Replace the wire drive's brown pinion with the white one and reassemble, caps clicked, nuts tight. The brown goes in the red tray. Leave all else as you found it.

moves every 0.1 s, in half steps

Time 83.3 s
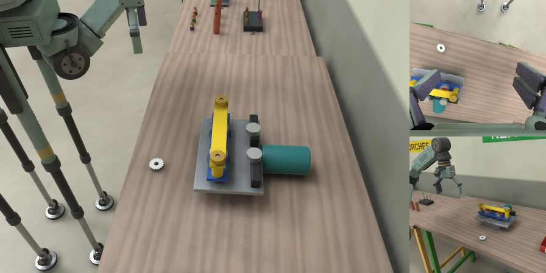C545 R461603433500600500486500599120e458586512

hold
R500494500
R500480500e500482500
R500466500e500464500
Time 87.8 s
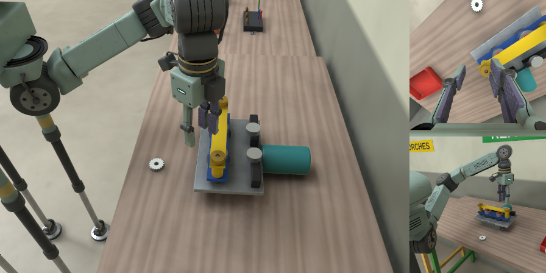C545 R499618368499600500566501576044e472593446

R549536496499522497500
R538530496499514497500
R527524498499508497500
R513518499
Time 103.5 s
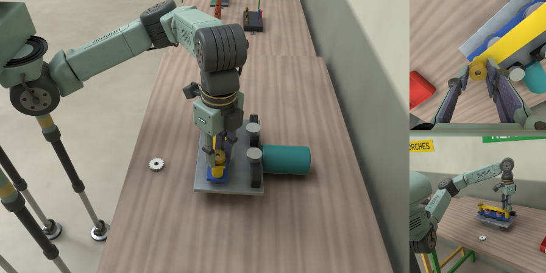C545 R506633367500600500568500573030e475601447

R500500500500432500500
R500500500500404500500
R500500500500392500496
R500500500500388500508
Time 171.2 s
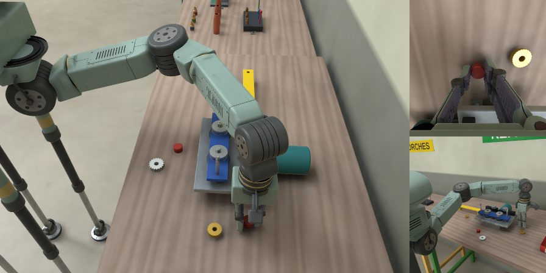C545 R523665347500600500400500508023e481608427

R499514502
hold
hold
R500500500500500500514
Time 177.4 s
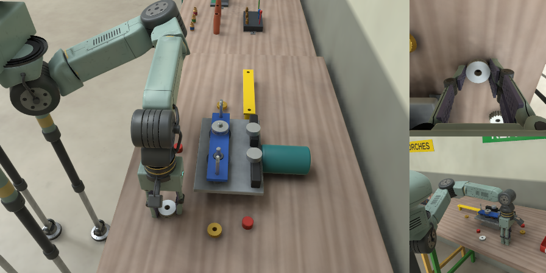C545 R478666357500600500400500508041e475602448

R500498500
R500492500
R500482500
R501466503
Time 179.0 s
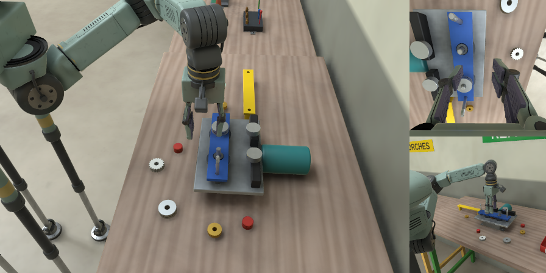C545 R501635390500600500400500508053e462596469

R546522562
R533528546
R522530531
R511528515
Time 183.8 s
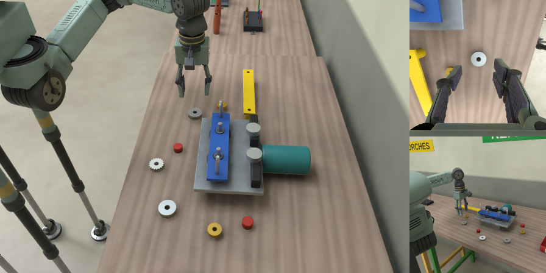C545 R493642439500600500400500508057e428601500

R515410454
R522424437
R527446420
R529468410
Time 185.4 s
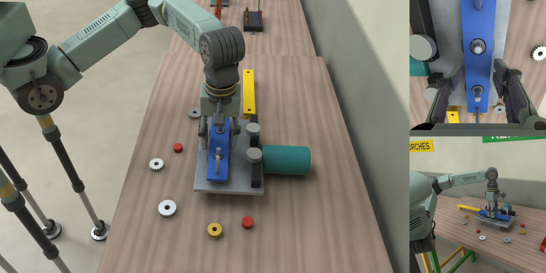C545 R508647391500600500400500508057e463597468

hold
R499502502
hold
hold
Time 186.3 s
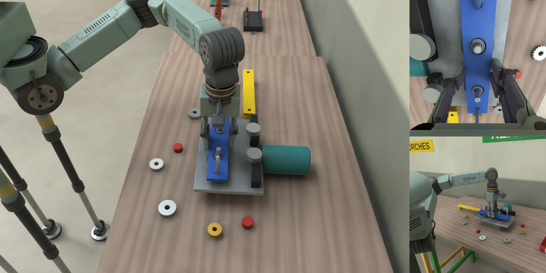C545 R508647391500600500400500508046e463597469

R500458500
R500442500
R500426500
R502416501
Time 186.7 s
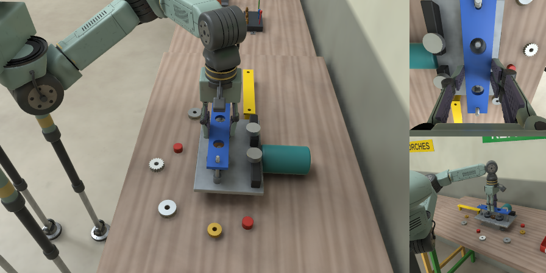C545 R508635391500600500400500508046e462592467

R505414504
R512426512
R533446531
R551468549
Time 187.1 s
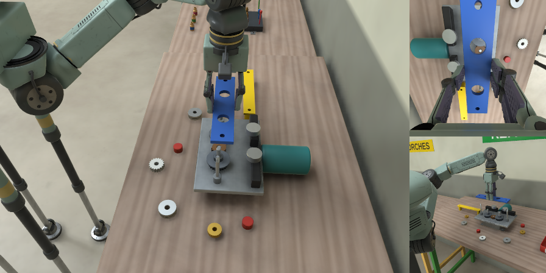C545 R512618395500600500400500508046e460586463

R566494564
R574512572
R577526575
R574538572
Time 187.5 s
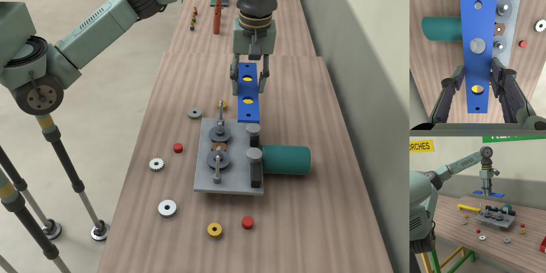C545 R527620410499600500400499508046e462590464

R571550568
R568558565
R564564561
R559572557
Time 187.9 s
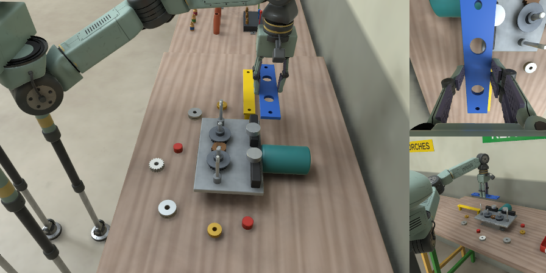C545 R542632424499600500400499508046e466597464

R553584550
R546590541
R535588532
R525584523
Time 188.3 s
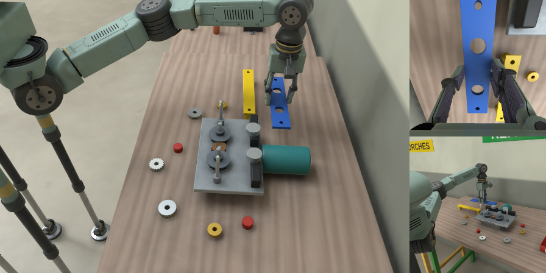C545 R552650433499600500400499508046e469607465

R515574515
R508560506
R504544502
R500530500
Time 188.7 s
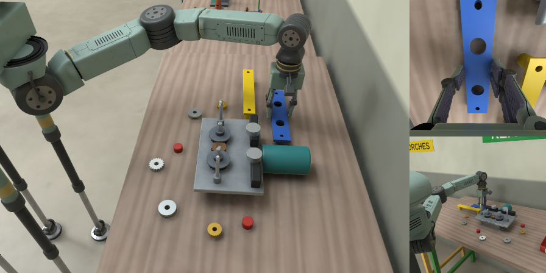C545 R554664436500600500400500508046e470613466

R500518500
R500508500
R498504499
hold
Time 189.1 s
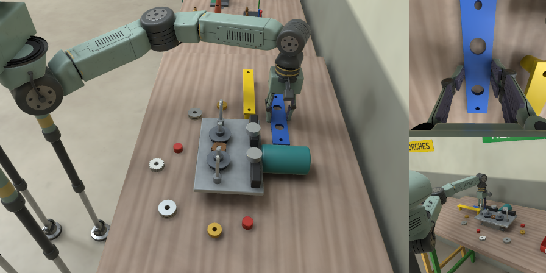C545 R554666435500600500400500508046e470615467

hold
hold
R500500500500500500511
R500498500
R500490500
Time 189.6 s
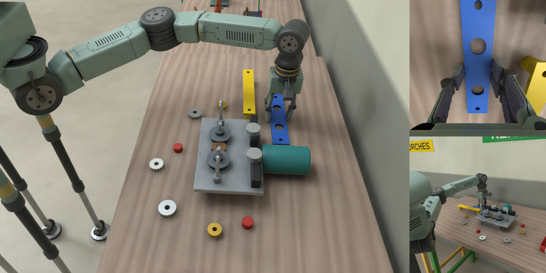C545 R554666435500600500400500508050e470615467

R500480500
R498462499
R495446496500500500478
R482430486
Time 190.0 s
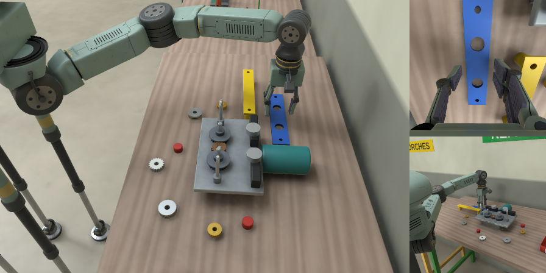C545 R553659435500600500400500508056e469611466

R468422474
R452420465
R441424458
R436430452
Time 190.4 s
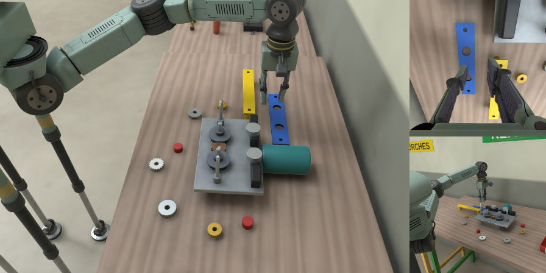C545 R544642428501600500400501508035e465602468

R431434448
R428442444
R424452443
R420464441
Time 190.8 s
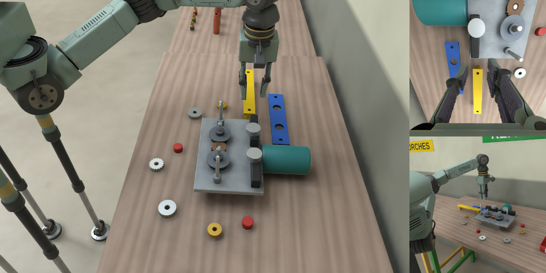C545 R528629416501600500400501508035e460594470

R419478439
R428502444
R437526452
R458552470
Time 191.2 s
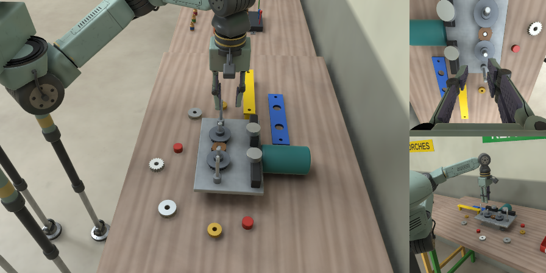C545 R512628404501600501400501508035e458591472

R477570482
R492570492
R499562497
R500544500
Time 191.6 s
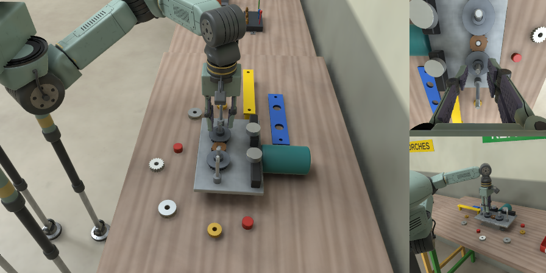C545 R509643402500600500400500508035e459597475

R500530500
R500516500
R500508500500500500485
R500504500
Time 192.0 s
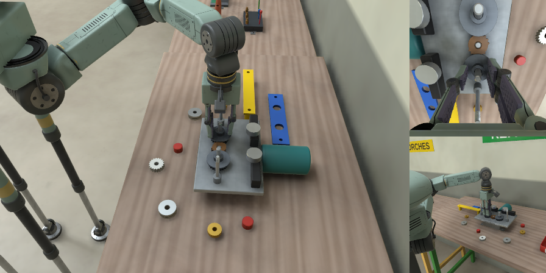C545 R509647402500600500400500508034e459599476

hold
R500502500
hold
R500500500500500500497
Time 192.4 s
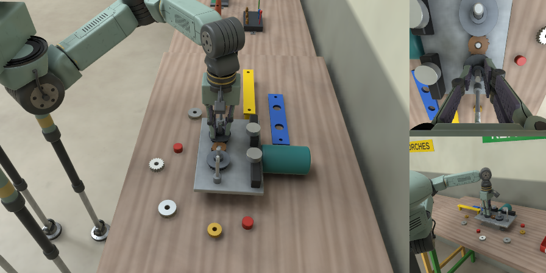C545 R509647402500600500400500508021e459599476

hold
hold
R500492500
R500480500
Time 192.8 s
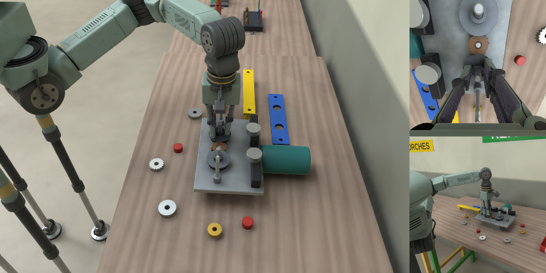C545 R509646402500600500400500508021e459599476

R500460500
R498446499
R500426500
R499416502
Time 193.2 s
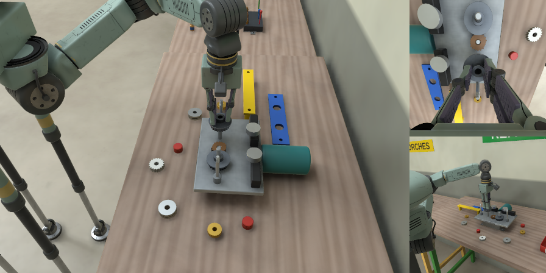C545 R509633402500600500400500508021e458594474

R494418504
R487432510
R474454522
R461482531
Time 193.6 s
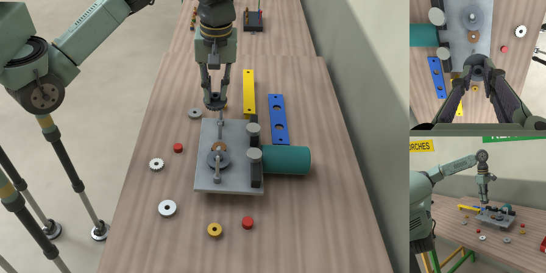C545 R505621405500600500400500508021e455588473

R453516539
R450542542
R448560543
R448574543
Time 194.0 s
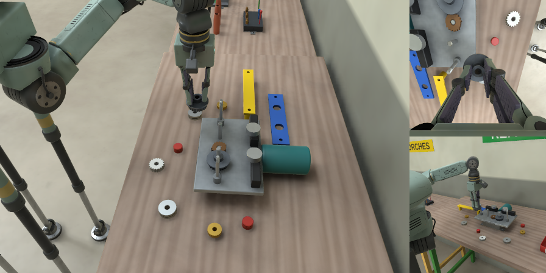C545 R494631414501600500400501508021e446593485

R452580538
R458584534
R465578527
R474572522
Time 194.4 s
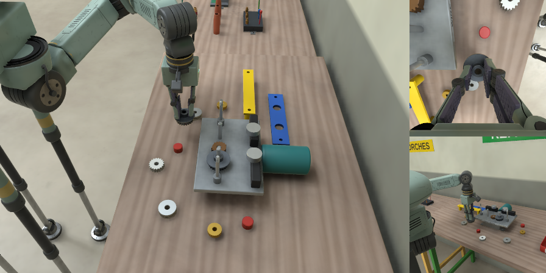C545 R485650421501600500400501508021e438603495

R481562516
R487548510
R494534504
R497524503
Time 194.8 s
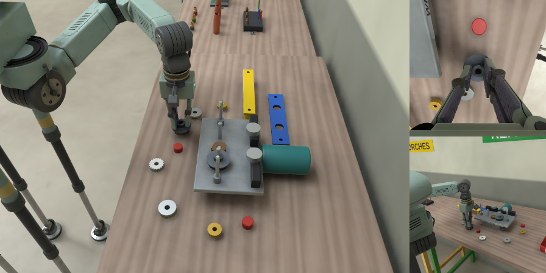C545 R483660423500600500400500508021e435609499

R499516502
R500508500
R500502500
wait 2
R500502500500500500514
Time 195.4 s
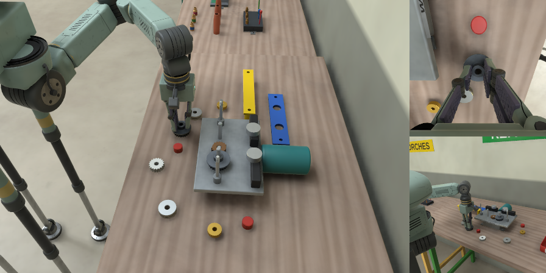C545 R483662423500600500400500508021e435610499

R500500500
R500492500
R501480498
R502462494
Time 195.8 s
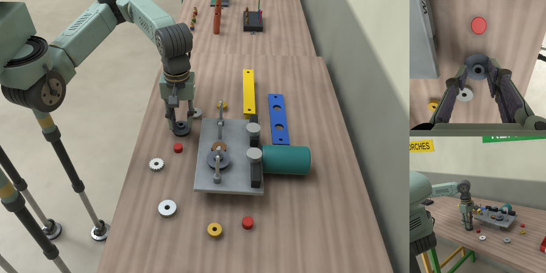C545 R483660423500600500400500508035e435609499

R507448488
R517436468
R530434448
R540436430
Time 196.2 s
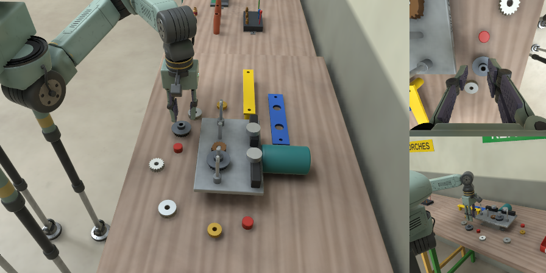C545 R487647416500600500400500508035e441601493

R545440421
R548448416
R549460412
R552472411
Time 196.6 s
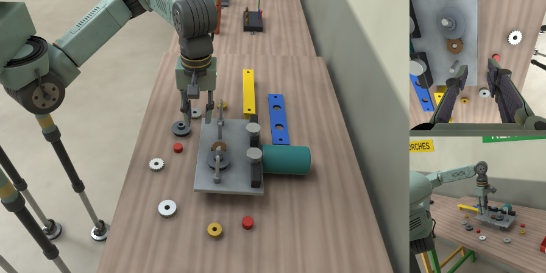C545 R497635398500600500400500508035e455593476

R550486415
R543510427
R534532445
R519548469498500499500
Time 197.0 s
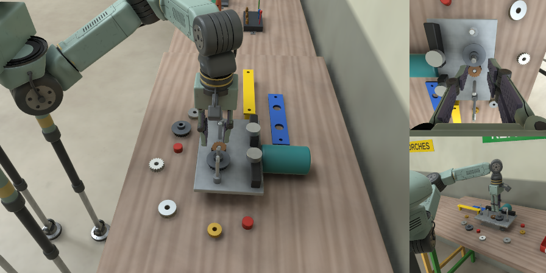C545 R506636382500600501400500508035e466592460

R507556488
R503548499
R502534501
R500518500
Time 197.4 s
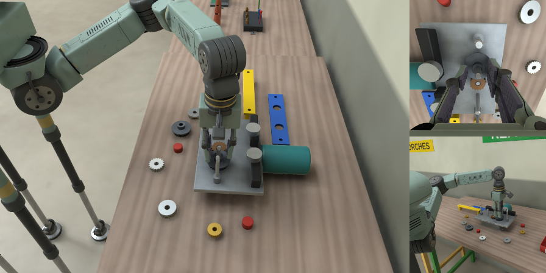C545 R508646380500600500400500508035e468597461

R500510500500500500484
hold
R500502500
hold
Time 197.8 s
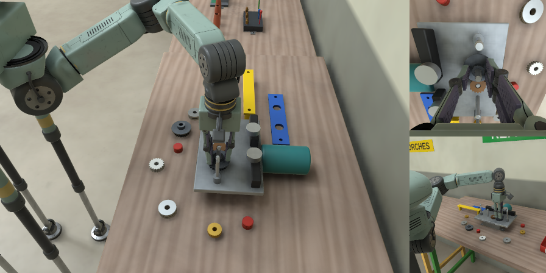C545 R508647380500600500400500508024e468597461

hold
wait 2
R499500502500500500497
hold
hold
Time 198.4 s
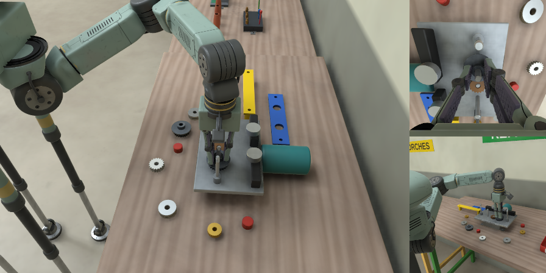C545 R508647380500600500400500508021e468597461

hold
R500492500
R500480500
R498460499
R498446499
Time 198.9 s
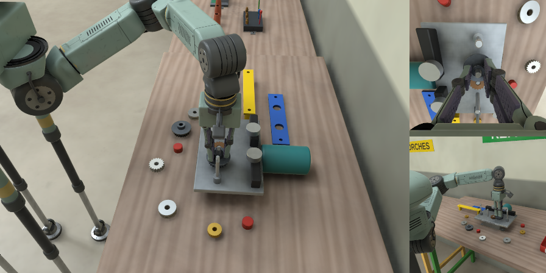C545 R508643381500600500400500508021e467595460

R500434500
R498428499
R488436497
R476454496
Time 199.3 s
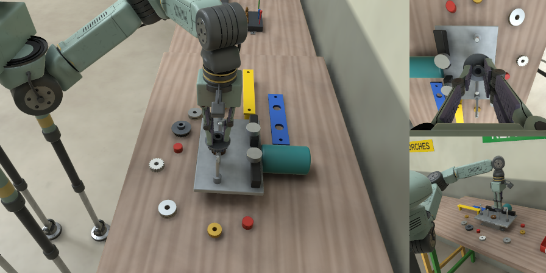C545 R507630380500600500400500508021e465589458

R451474493
R429496488
R417524485e501520520
R422550485e509536519
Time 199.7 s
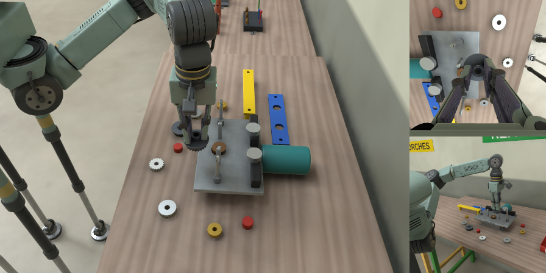C545 R493629378500600500400500508021e464589461

R434574488
R449582492
R464586494
R478580495
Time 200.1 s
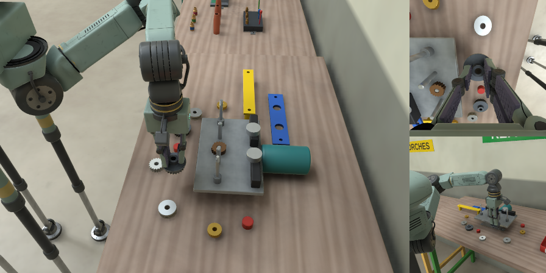C545 R481646376500600500400500508021e465596464

R486568498
R492554499
R496540500
R498528499
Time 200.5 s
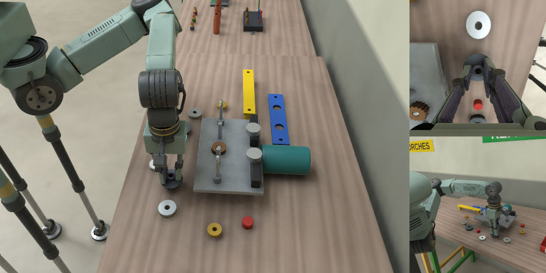C545 R479659375500600500400500508021e467601465

R500516500
R500508500
hold
hold
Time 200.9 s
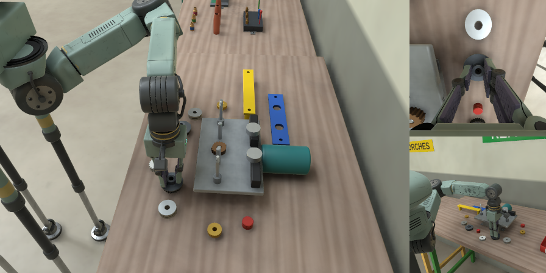C545 R479662375500600500400500508021e467602465

R500504500500500500514
R500502500
R500494500
R500482500
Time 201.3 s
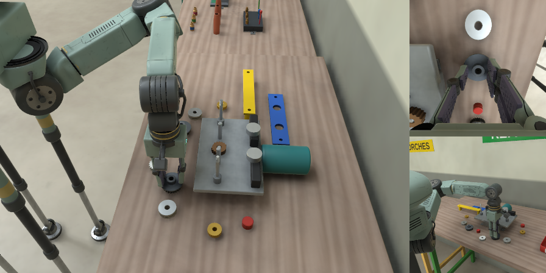C545 R479661375500600500400500508036e467602465

R501466503
R503452503500500500514
R511434505
R521426511
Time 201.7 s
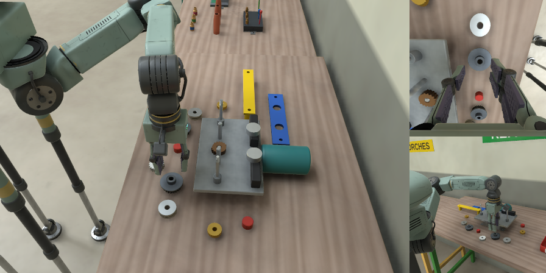C545 R481649376500600500400500508049e466598465

R539422521
R555428529
R569442537
R576464540
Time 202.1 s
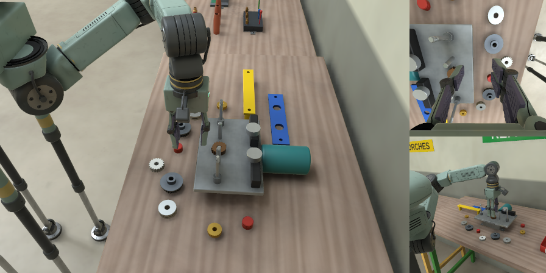C545 R493634383500600500400500508049e463593466

R580492542
R575520539
R553546528
R534560518
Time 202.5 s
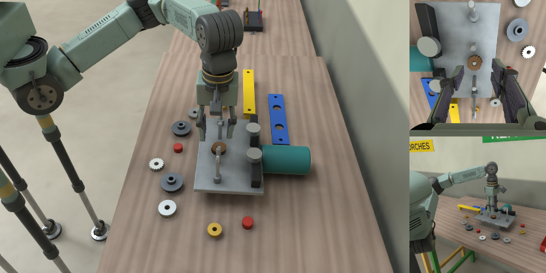C545 R507640390499600500400499508049e464598467

R516560509
R504552502
R500538500
R500526500
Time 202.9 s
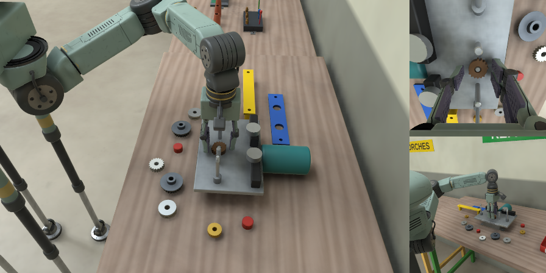C545 R508650391500600500400500508049e465603469

R500514500
R498508499500500500484
hold
R500502500
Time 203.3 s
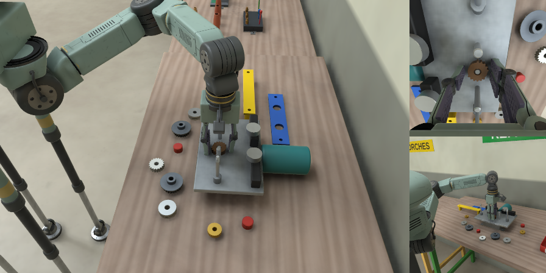C545 R508652391500600500400500508042e465604469

hold
hold
R500500500500500500496
hold
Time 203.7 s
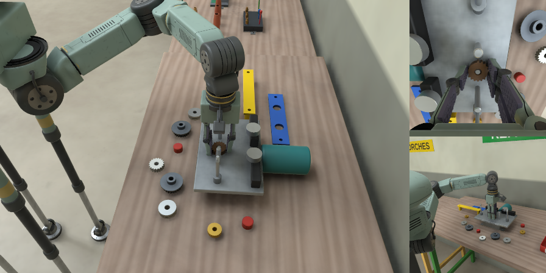C545 R508652391500600500400500508035e465604469

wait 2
R500490500
R500480500
R501464498
R499448497
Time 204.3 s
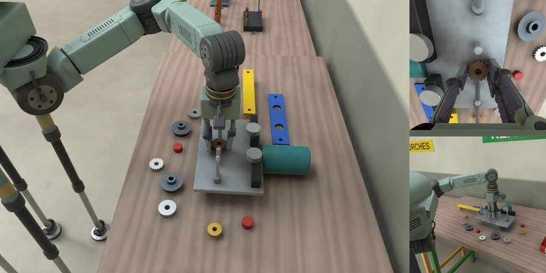C545 R508647391500600500400500508035e465602469

R499432493500502500500
R497422481
R492426458
R486438434500502500500
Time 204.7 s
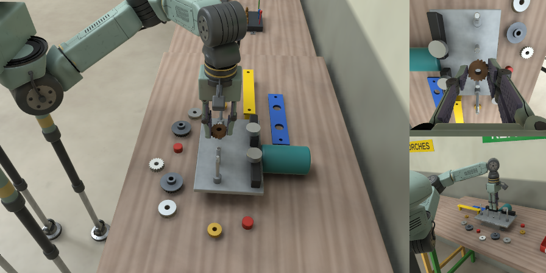C545 R507632386500600500400500509035e465594463

R482456413
R481478404
R480494401500502500500
R480504401
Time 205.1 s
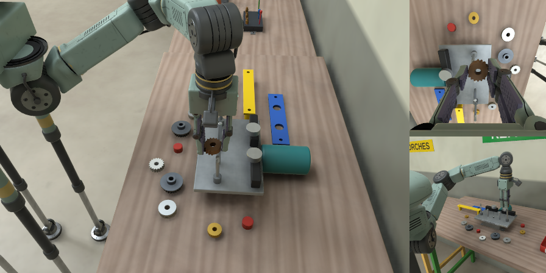C545 R503626366499600500401499510035e470589446

R480512401
R479518398498502499500
R480522401
R480526401
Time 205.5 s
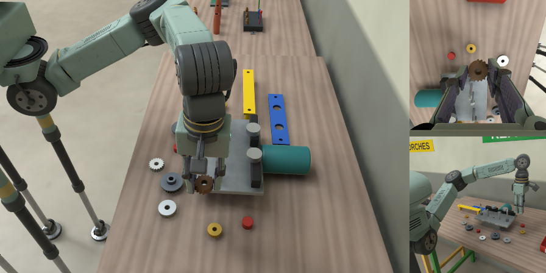C545 R499629344499600500401499511035e474589428

R480528401499502497500
R480532401
R480536403498502499500
R482538408
